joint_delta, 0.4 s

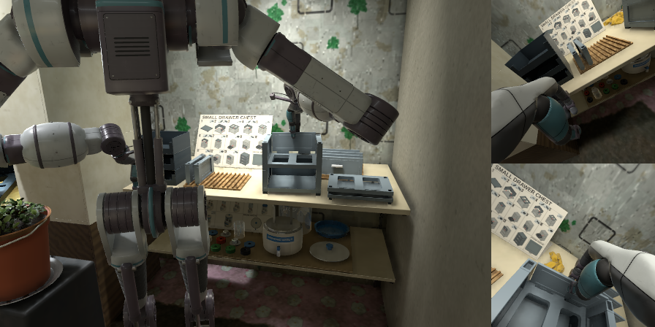R joints -14 54 19 120 33 -67 39, 504 -559 975, 9 -2 -100, 92 -38 9, 0, tips 20 48 154, 29 66 156, 6 68 155. L joints 19 52 -63 134 3 -66 56, 356 97 819, 0 -1 -100, -94 35 -1, 26, tips 21 -35 153, 30 -81 155, 6 -81 155. Torso joints 570. Base. Camera -930 -115 1253, 95 -15 -27, -16 -99 -3

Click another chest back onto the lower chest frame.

R500496494496493506499501t504528489i499481492m501491496 L500500500500500500500499t500500500i500500500
